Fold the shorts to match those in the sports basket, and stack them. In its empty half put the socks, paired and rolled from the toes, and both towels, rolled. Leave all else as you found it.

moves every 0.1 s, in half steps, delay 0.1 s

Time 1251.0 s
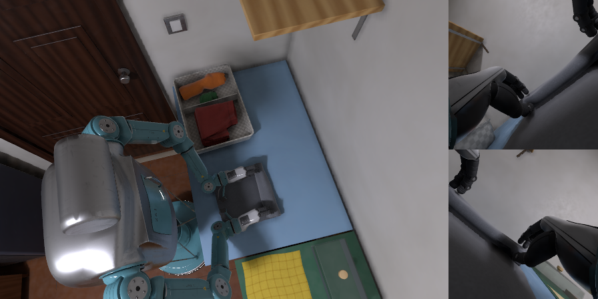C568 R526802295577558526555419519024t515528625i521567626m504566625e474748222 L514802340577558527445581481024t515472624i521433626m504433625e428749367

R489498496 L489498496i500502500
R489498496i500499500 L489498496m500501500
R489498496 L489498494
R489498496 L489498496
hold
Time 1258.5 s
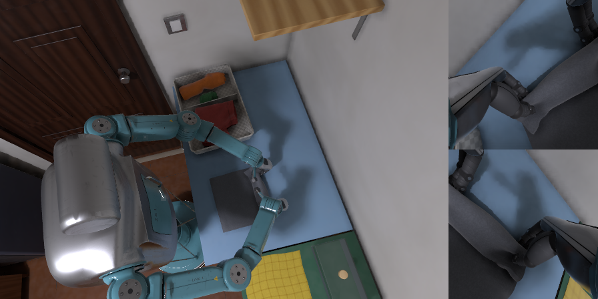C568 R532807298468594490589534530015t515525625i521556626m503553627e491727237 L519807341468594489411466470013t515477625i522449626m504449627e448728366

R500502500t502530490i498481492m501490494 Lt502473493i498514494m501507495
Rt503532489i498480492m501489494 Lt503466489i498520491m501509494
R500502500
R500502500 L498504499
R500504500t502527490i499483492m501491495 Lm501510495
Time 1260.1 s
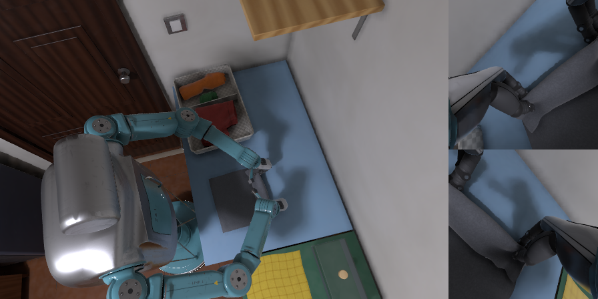C568 R533805299482598493593520531002t517531625i522550626m502547626e491728230 L520805342481598494407480469006t517473625i522451625m508451626e445730372

R506488502510500468500i496480490 L503490503510500470500
R504490501510500468500 L503490503510500468500
R506490502510500470500m503490494 L504492501510500468500
R506492500510500470500e491512482 L502492501510500468500
R506494500510500470500 L501494503510500468500
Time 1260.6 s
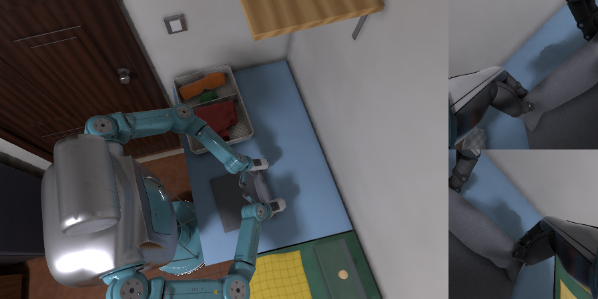C568 R536802300510600503594490531002t517532625i522550626m503548626e489731223 L522803342509600503406509468006t517472625i522451625m508451627e439733377

R504494499510500470500 L501494503510500468500e484516505
R504496499510500468500 L502496501510500468500
R504496499510500468500 L502496501510500468500
R502496501510500468500 L499498502510500470500
R502496501510500468500 L499498502510500470500
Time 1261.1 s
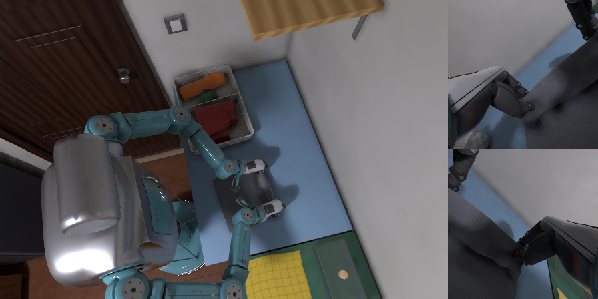C568 R538801300534593511589464529002t518532625i522551626m504549627e485736221 L523801343534593511412536470006t517471625i522450625m509450627e435737377

R503498499510500470500 L497498501510500468500
R501498498510500470500e484520505 L497498501510500468500
R501500498510500468500 L498500499510500468500
R501500498510500468500 L498500499512500468500
R501500498510500470500 L498500499512500468500
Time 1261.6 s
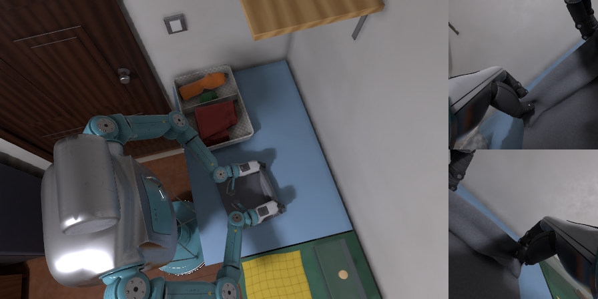C568 R539799300558579519575438525002t518533625i522551626m504549627e480742221 L523800343558579519425561474006t517471625i522450626m509450627e431744374

R500498500510500468500 L497500501510500468500e498516472
R499500497509500471500 L497502501509500471500
R498500499507500477500 L500500500507500477500
R501502498504500487500 L498500499504500487500
L498500499502500492500
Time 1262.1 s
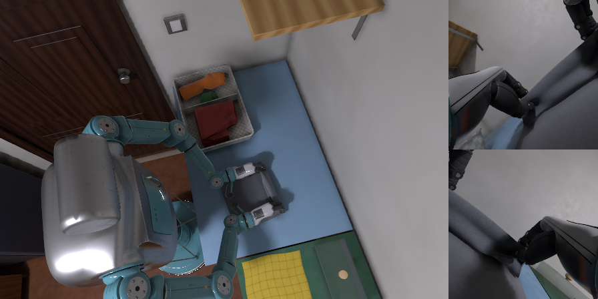C568 R539798300577559526556419518002t518533625i522551626m504549627e475748226 L524799343577559526444581481005t517470624i522450626m509449628e430748366

hold
R500500500
hold
R498500499501500498500 L499500502
R494502498501500496500 L496502501501500498500
R490502497500500494500 L490502499501500496500
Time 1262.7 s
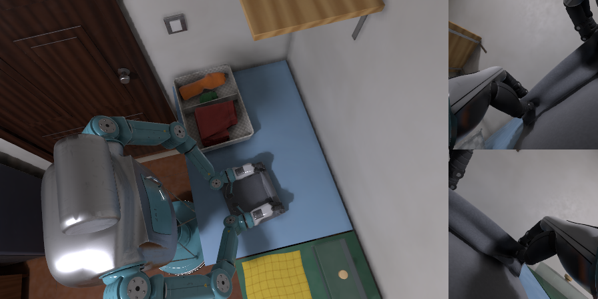C568 R539798300578557526555418518002t518533625i522551626m504549627e475748227 L523799343578557526446582481005t517470624i522450626m509449628e430749366

R485504493501500492500 L484504497504500493500
R479506493502500492500 L480504496504500493500
R475508492 L478504495
R477504493 L478504495
R478506491 L478504495500500500500
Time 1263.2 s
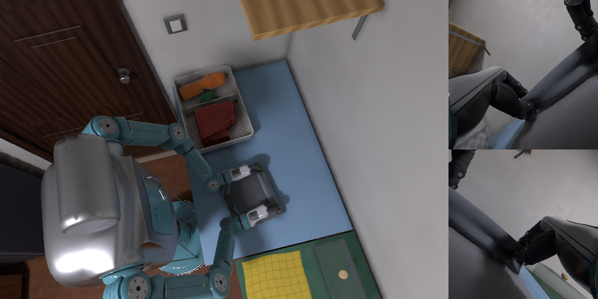C568 R534799299580553527551415517002t518533625i522552626m504549627e472750226 L519800342580554527449584483005t517470624i522450626m509449628e428750365

R478506491499500502500e499500491 L478504495499500502500
R478506491497500503500e499500489 L480504496
R480506491497500503500e498500487 L481506494499500504500
R480510491499500504500 L479508493498500506500
R482510492498500506500 L478508495498500506500
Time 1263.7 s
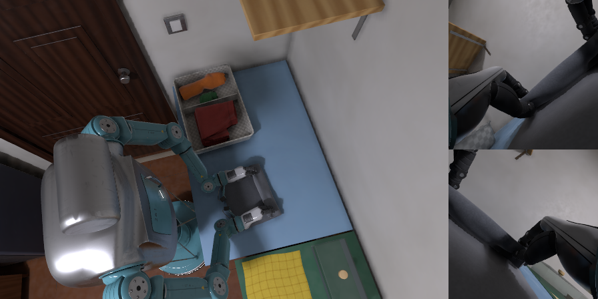C568 R529801297579556526553417518002t518533625i522551626m504549627e471751223 L514802340578557526446582482005t517470624i522450626m509449628e425751368

R483508495 L484506497499500504500
R489506496499500504500 L490504499
R495504496 L494502500
R499502497
hold
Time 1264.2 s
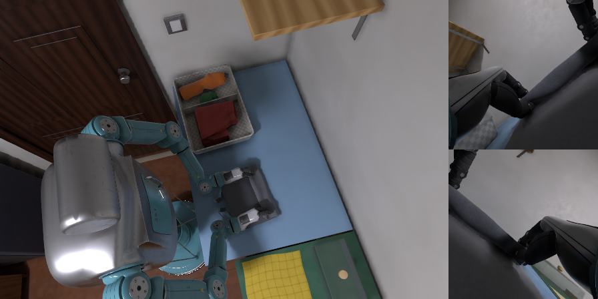C568 R525803296577558526555419519002t518533625i522551626m504549627e470751221 L510803339577559526444581481005t517470624i522450626m509449628e423752368

hold
hold
R500498500t500526490i497481491m501491494 Lt501473490i497517492m496511493
R500496500t499514495i498496498m500502497 L500498500t500484496i499501499m496501497
R503496499t498500499i499509499m500516501 L500496500t499498499i499490500m497489498
R503496499t498494500i500513499m501514500 L501494503t499503500i500486499m499485499
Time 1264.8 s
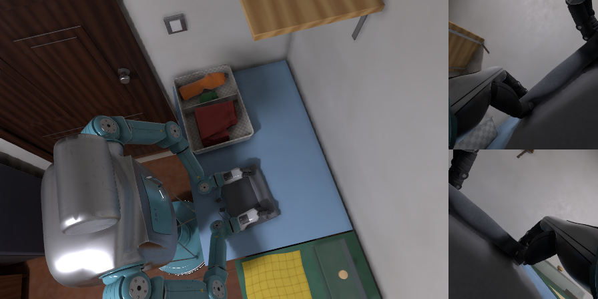C568 R525802296577558526555419519004t517534624i521554627m503552626e470751221 L510803339577559526444581482007t516469624i522446626m505447627e423752368

R503496499t497492500i500514498m501514498 L501494503t499505500i499486498m499486498
R500494500t497493500i500511498m501506498 Lt499505500i499489498m499491498
R496496501t499497500i500505500m500503499 L497496497i500496500m500498499
R490498497t500500501i500499500 L491496495t500501500i500501500m500501500
R489498496t501501500i500497501 L489498496t500495500i500500501m500500501
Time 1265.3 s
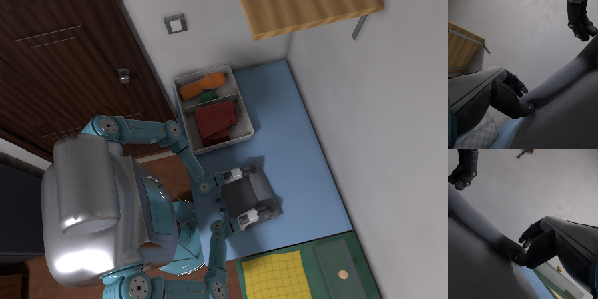C568 R524801295577558525555419519027t515526624i521569625m504567625e471751220 L509801339577559526444581482027t515474624i521431625m504432625e423752370

R489496496m500499500 L489498496t501489498i500503499m500501499
R489498496 L489498496t501484497i500505499m500503499
R489498496 L489498496t501488497i500506499e501498504
Lt500495499i500503500
Lt499513502i500498501m500499501
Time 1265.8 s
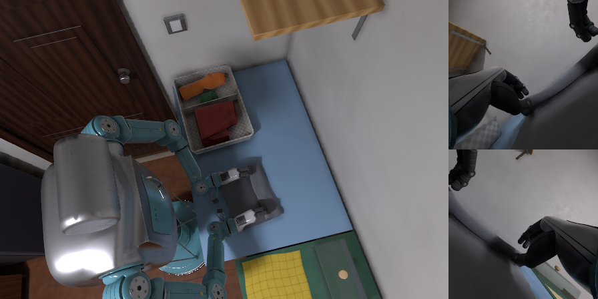C568 R522801294577558525555419519024t515527624i521567625m504566625e470751218 L507801338577558526445581482008t516459621i521437624m504435624e422752370

L500500500t499514503
hold
hold
R496490499498502506500t500494500i500506500m500507500 L496490499498498508500t500507500i500494500m500495500
R492478499496500513500t500489500i500511500m500511500 L492478498495498515500t500511500i500489500m500489500
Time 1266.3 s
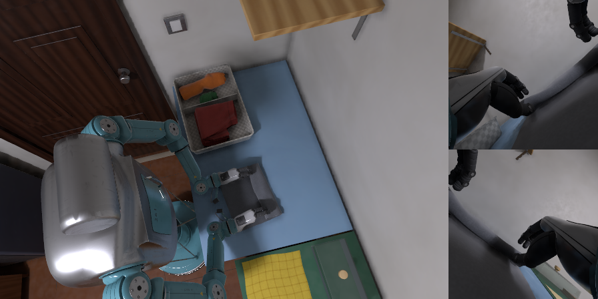C568 R522801294577559525556419519024t515527624i521567625m504566625e470751218 L507801338577559526444581481023t515472624i521434625m504434625e422751371

R492468499493500521500 L491468495493500521500t500511500
R492464499491500527500e525472468 L493464496491500527500t500507500
R497468501490500530500 L499468497490500530500
R506474502490500530500 L506474502490500530500i500499500
R511480504490500530500 L511480504490500530500e515472524
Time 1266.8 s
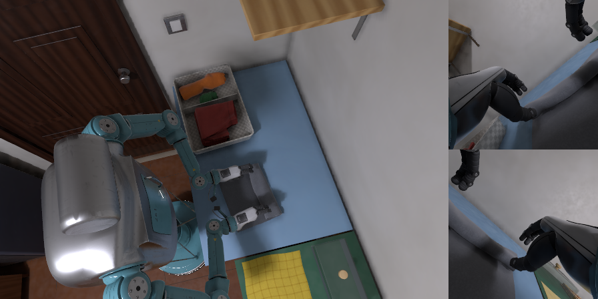C568 R520793294562576520572435524046t515516624i521578625m504577625e475745211 L505793337561576521428565475045t515483624i521423625m504423625e422747379

R513482506490500530500 L513482504490502530500e520470521
R515486507490500532500 L513486504490500530500e522472517
R517488507490500532500 L515490505490500532500e522474511
R518492508490500530500 L517492505490500532500e522474509
R518496508492500531500 L517494505488500530500e523474505
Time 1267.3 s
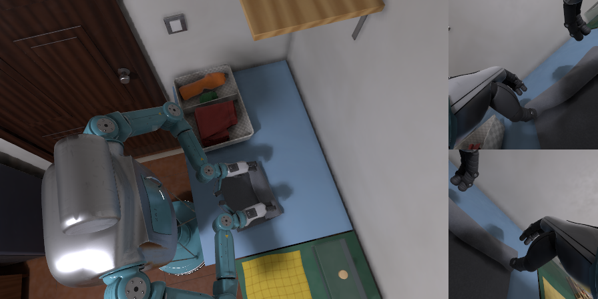C568 R523790295538592512587460529046t515516624i521578625m504577625e481739210 L507790338537592513413539471046t515484624i521423625m504423625e427740384

R518498508492500531500 L517498505488500530500
R519498506490500532500 L517498505490500530500
R519498506490500532500 L519498506490500532500
R521498507490500530500 L520500504490500532500
R520500509490500530500 L522500505490500530500
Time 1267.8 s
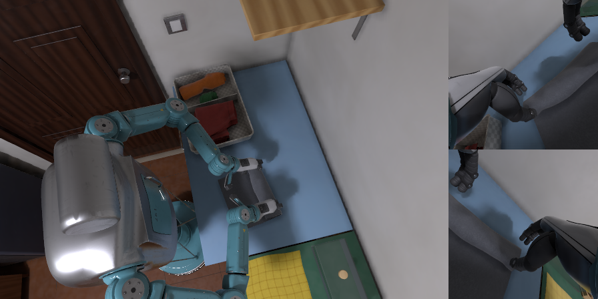C568 R527790297508600502595492531046t515516624i521578625m504577625e488731216 L511790339507600503406507468046t515484624i521423625m504423625e435733383

R520502509490500530500e523472535 L521500507490500530500
R523502507490500530500 L523502507490500530500
R525502508490500530500 L521504507490500530500
R518502508492500525500 L519504506492500525500
R513502506495500517500 L513502504495500517500
